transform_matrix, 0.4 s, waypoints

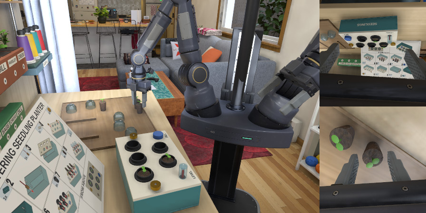R 113 -444 920, 0 0 -100, 24 97 0, 48. L 386 87 1123, 28 -62 -73, 91 40 0, 110. Base. Camera 1045 -21 1364, -86 -29 -41, -33 94 2
right matrix: -0.972 0.236 -0.005 0.113 0.236 0.972 0.000 -0.444 0.005 -0.001 -1.000 0.920; gripper: 0.048
left matrix: -0.295 0.915 0.276 0.386 0.673 0.404 -0.620 0.087 -0.678 0.002 -0.735 1.123; gripper: 0.110
base: 0.000 0.000 0.000

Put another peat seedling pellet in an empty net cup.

right matrix: -0.972 0.236 -0.005 0.113 0.236 0.972 -0.001 -0.444 0.004 -0.002 -1.000 0.920; gripper: 0.042
left matrix: -0.296 0.915 0.275 0.386 0.673 0.404 -0.620 0.087 -0.678 0.002 -0.735 1.123
